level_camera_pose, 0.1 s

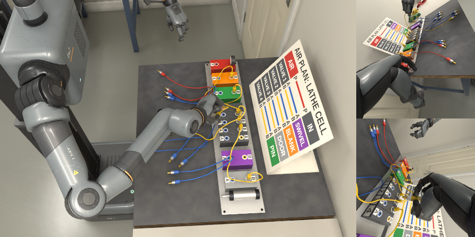R 102 963 628, 65 75 9, 6 -17 98, 1, tips 16 33 108, 25 56 110, 6 45 63, -14 43 56. L -51 1013 1091, 1 100 1, -60 0 80, 39, tips 17 -8 116, 27 -84 117, 6 -44 75, -13 -40 66. Base. Camera 1137, -4 84 54, 100 5 0
R525741407565575509506483598001t500500500i500500500m500500500r500500500 L487753523501600501440500580039t500500500i500500500m500500500r500500500 B500500500

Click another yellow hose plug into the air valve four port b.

R534739403577564509508477597000t506523487i499479483 L487753523501600501440500580040i500499500
